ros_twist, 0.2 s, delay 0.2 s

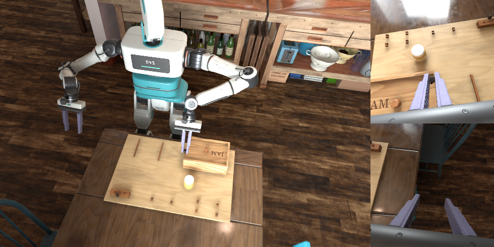R 469 -354 171, 43 -2 -90, -5 -100 0, 64. L 470 247 147, 50 0 -87, 0 -100 0, 14. Base. Camera 1217 353 1325, -61 -9 -79, -17 98 2

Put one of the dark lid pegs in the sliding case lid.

right_twist: {linear: {x: 0.000, y: 0.000, z: 0.000}, angular: {x: 0.00, y: 0.00, z: 0.00}}
right_gripper: {position: 0.064}
left_twist: {linear: {x: 0.000, y: 0.000, z: 0.000}, angular: {x: 0.00, y: 0.00, z: 0.00}}
left_gripper: {position: 0.000}
cmd_vel: {linear: {x: 0.000, y: 0.000}, angular: {z: 0.00}}
